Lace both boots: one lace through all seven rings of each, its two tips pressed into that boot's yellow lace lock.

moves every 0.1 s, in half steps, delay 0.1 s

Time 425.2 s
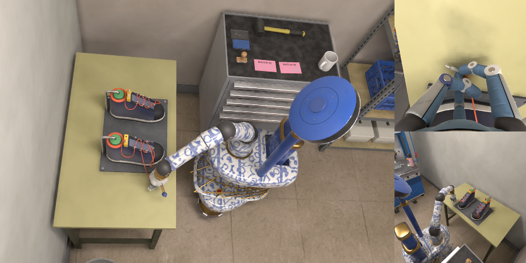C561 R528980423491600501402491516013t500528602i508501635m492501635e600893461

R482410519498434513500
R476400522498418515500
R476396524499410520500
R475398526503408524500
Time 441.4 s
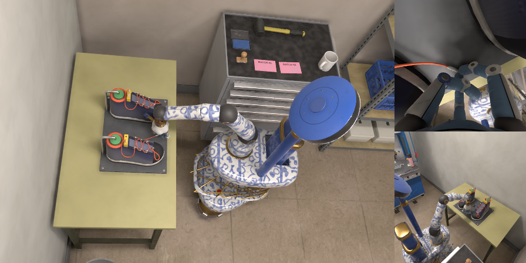C561 R531981493506600502590494543013t500526601i509502634m491502634e601887479

R499470499500482500500t500472524i509507499m491507499
R497476497497462500500t500471521i506506499m494505499
R497486500496440501500t500478514m498503499
R497492500496424501500t500484509i500501500m501501500
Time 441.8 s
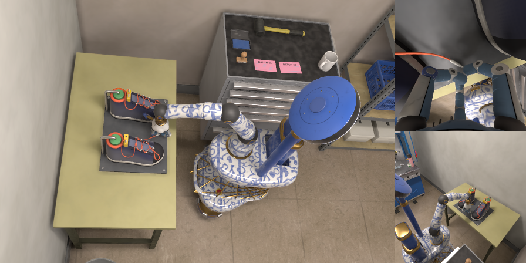C561 R531975492505600503582495557007t500500623i515508633m484508633e603885481

R496496498496414501500t500490506
R494498497494412503500t500494503
R494498497494410503500
R496498498496410501500
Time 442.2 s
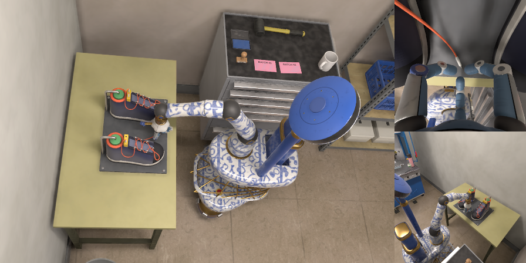C561 R530974492502600502534498594018t500484633i515509633m485509633e604884484

R496500498497410503500t500499500
R496500498497410503500
R496498498498410504500
R494498497498410504500
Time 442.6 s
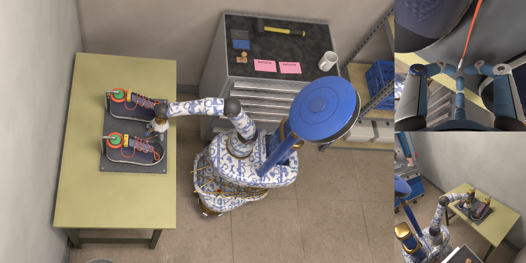C561 R529974491499600500466500594019t500483633i515509633m485509633e605884487

R496498496498412504500
R496498498501412504500
R496498498501410504500
R496498496501410504500
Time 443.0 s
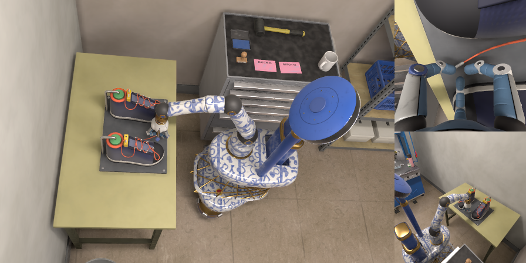C561 R527974491496600499415497552019t500482633i515509633m485509633e606883490

R496498498503410506500
R496498498503414506500
R497500497501424504500
R497500497501442504500
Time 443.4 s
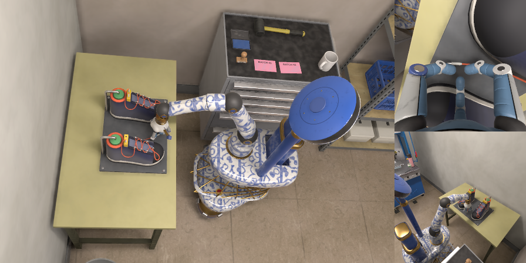C561 R526974490493600498401493487019t500482633i515509633m485509633e606883493

R499498499503462503500
R500498500501482501500
hold
hold
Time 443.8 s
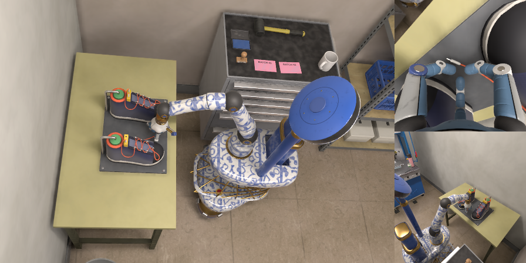C561 R526973490492600497410492457019t500482633i515509633m485509633e607883495

hold
Rt500509507
Rt500514501
Rt500520491
Rt500522486
